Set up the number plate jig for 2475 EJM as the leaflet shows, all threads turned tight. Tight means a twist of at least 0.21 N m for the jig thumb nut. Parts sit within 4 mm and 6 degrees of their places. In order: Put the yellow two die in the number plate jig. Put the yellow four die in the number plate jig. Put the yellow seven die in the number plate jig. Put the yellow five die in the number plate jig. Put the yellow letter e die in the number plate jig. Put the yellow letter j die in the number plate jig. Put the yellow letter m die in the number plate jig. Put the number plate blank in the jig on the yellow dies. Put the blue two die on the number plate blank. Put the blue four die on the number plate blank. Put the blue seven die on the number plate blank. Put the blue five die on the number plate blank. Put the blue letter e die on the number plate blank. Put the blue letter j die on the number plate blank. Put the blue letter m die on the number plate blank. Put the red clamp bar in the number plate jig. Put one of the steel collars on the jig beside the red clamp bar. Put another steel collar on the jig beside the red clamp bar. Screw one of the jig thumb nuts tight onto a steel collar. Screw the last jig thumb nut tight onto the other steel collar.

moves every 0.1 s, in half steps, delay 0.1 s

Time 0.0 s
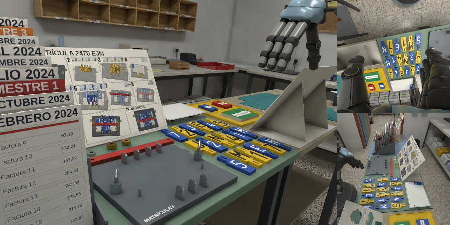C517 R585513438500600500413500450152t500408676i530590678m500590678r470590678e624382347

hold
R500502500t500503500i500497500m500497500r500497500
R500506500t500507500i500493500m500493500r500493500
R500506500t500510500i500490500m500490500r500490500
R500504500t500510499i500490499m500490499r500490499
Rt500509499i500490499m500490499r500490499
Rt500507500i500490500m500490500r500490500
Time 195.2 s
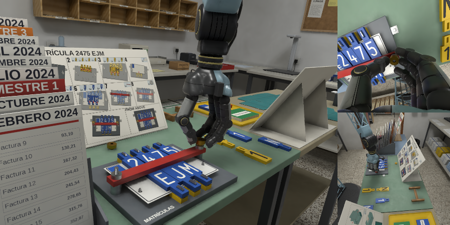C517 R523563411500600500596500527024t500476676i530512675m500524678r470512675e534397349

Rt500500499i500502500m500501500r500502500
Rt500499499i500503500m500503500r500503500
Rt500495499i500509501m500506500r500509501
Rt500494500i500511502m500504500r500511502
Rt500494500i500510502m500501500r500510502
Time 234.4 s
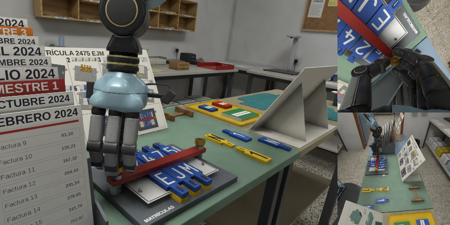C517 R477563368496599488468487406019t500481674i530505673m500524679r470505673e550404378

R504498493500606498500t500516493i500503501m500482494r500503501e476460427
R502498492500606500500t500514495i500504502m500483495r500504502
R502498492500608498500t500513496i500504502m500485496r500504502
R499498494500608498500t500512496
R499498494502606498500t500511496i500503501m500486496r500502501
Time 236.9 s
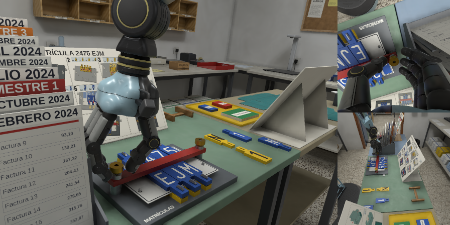C517 R477563367491599492424487436033t500471676i530527678m500527678r470526678e545397364

R499500504500396502500
R498500500498396502500
R498500502498396502500
R498502500498394500500r500502501e511536550
R497500497500394500500
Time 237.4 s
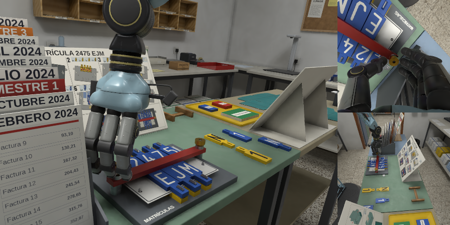C517 R477563367501599487507487401033t500471676i530527678m500527678r470526678e551405380

R497500497500396500500t500501500i500499500m500499500r500499500
R500502500500406502500t500505500i500495500m500495500r500495500
R498500500500422502500r500494500
R498500498500452500500t500505500i500495500m500495500r500495500
Rt500505500i500495500m500495500r500495500
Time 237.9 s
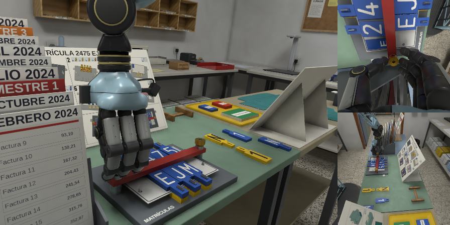C517 R476563367508599490565487425025t500475676i530522678m500523678r470522678e551412387

R500502498500498500500t500504498i500498499m500497499r500498499
R500500500500504500500t500516494i500493497m500492497r500493497
R502502500500526500500t500526488i500488495m500486494r500488495
R502500498500556500500t500530486i500487495m500483494r500487495
R505498497500582500500i500490497m500480493r500489496
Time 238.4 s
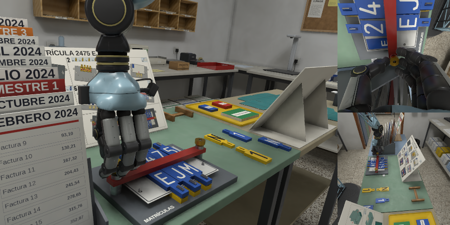C517 R476563368506599489552487415020t500480674i530510674m500524678r470509674e551411386

R505498495500598498500t500526488m500479493r500494498
R505498495500606498500t500524489i500498500r500498500
R504498493500608500500t500521491i500501501m500480493r500501501
R504498493500608500500t500518493i500503502m500481494r500503502
R502498492500608500500t500515494i500504502m500482495r500504502
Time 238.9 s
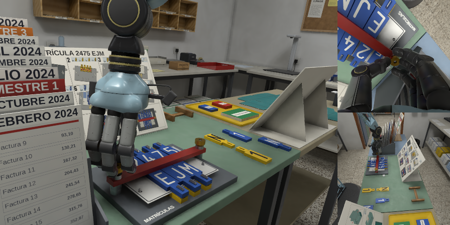C517 R477563368494599488457487411020t500481674i530507674m500524678r470506673e549402376

R502498492500608498500t500514495i500504502m500484495r500504502
R500498492500608498500t500512495i500504501m500485495r500504501
R499498494500606500500t500511496i500504501m500486496r500503501
R499500494502606500500t500510496m500487496r500503501
R497498495502604498500
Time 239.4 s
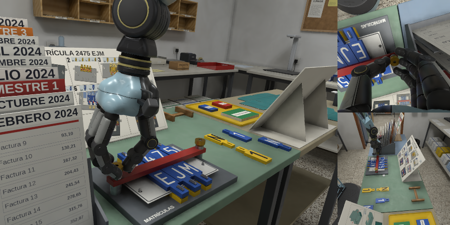C517 R477563367488599497402487482020t500480675i530512675m500524679r470511675e542395357

R497498495500600498500r500501500
R497498497500590500500t500505499m500494499
R496498499502576500500t500501500m500501500r500499500
R496498499502548500500t500499500r500500499
R498500500502522500500i500501500m500501500r500501500
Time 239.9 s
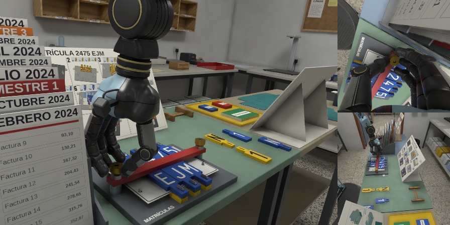C517 R477563366489599504410488541023t500478676i530512675m500525679r470511675e534393340

Rt500500499i500502500m500501500
Rt500499499i500503500m500502500r500503500
Rt500495500i500508501m500506500r500508501
Rt500493500i500510501m500504499r500512502
Rt500493501i500510502m500501500r500511503
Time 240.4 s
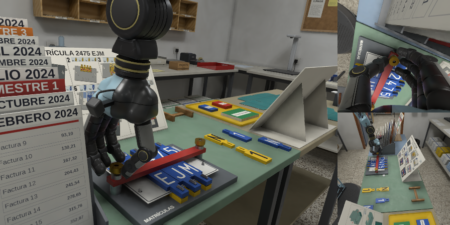C517 R477563367488599505411488544032t500473675i530519676m500529679r470518676e534393339

Rt500497501m500498500r500508502
R500500500500480500500i500504501m500498500
R500500502500450500500r500503500
R501500504500424500500
R502500502500410502500
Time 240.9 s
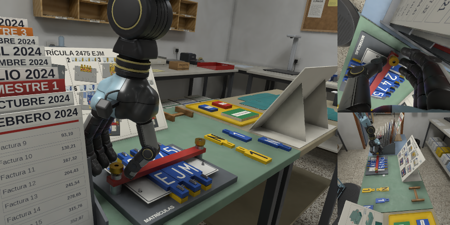C517 R477563367488599502402488515034t500470676i530526678m500527678r470527678e537393346

R500500502500402502500
R500498502498398502500e538516585
R498498500498396502500i500502501
R498500502500396502500
R497500503500396502500
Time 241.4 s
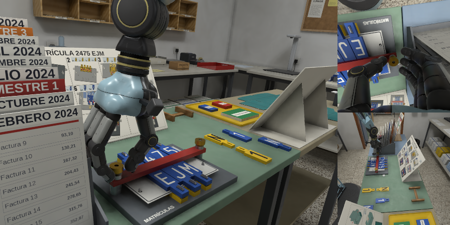C517 R477563367490599491428487432033t500470676i530527678m500527678r470527678e546398367

R498500502500396502500
R498500500500396500500
R498502500500396500500
R496500499500396502500r500502501
R498500500500396502500t500501500i500499500m500499500
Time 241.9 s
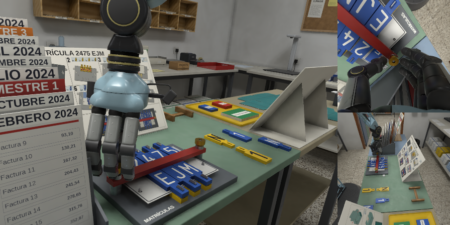C517 R476563367501599487522487403033t500470676i530527678m500527678r470527678e552407383

R498500500500404500500t500504500i500495500m500495500r500497501
R498502498500418500500t500506500i500494500m500494500r500495500
R498502498500444500500i500494500m500494500r500494500
R502500500500474500500t500506500i500494500m500494500r500494500
Rt500502499i500499499m500498499r500499499
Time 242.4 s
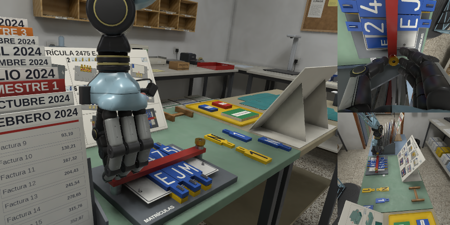C517 R476563367507599490567487427025t500475676i530520678m500523679r470522679e552414389

Rt500514495i500494498m500492497r500494498
R500500500500520500500t500524489i500489495m500486494r500489495
R502500500500548498500t500529486i500487495m500483493r500487495
R504498499500576498500t500527487m500481493
R505498497500594498500t500525489i500495499m500479493r500495499
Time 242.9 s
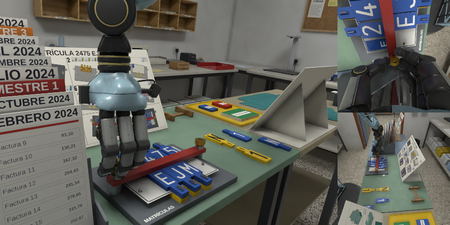C517 R476564368504599488535487407021t500480674i530507673m500524679r470508673e552411387

R505498495500604500500t500523490
R506496493500606500500t500522490r500500501
R506496493500608500500t500520492i500501501m500479494r500501501
R504498493500608498500t500518493i500503501m500481494r500502501
R502496492498608498500t500516494m500482494r500503501
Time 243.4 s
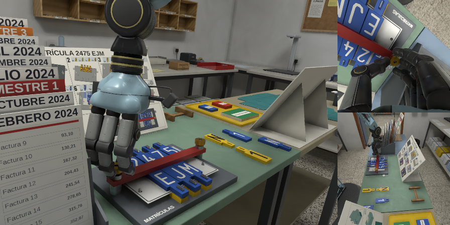C517 R477564368493599489446487417022t500479675i530507674m500524679r470508674e549402375

R502498492500606498500t500515494i500504501m500483494r500504501
R501498494500606500500t500514495m500484495
R499498494500608500500t500513495i500503501m500485495r500503501
R499498494500606498500
R497498495500602498500
